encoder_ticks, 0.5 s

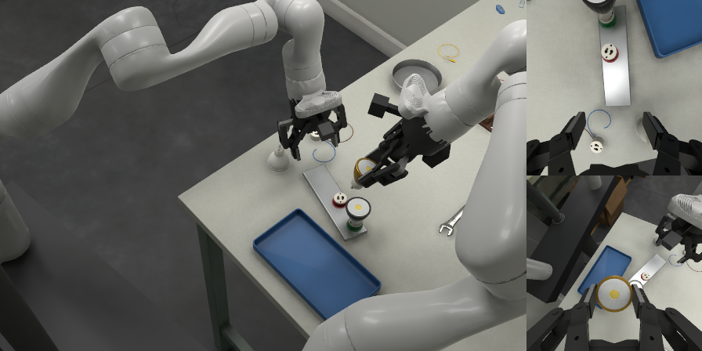R joints -35 47 -65 67 9 97 87, 498 -250 259, -32 46 -83, 91 39 -14, 48. L joints 48 56 42 59 -49 75 -69, 594 -68 84, -1 -24 -97, -87 48 -11, 78. Camera -112 -525 1073, 46 39 -79, 65 -76 0
1653,2586,1305,2806,2149,3148,3038,48,2591,2680,2523,2714,1495,2899,1265,78

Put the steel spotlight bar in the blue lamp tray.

1618,2510,1293,2892,2201,3093,3069,38,2573,2745,2519,2626,1497,2962,1166,78
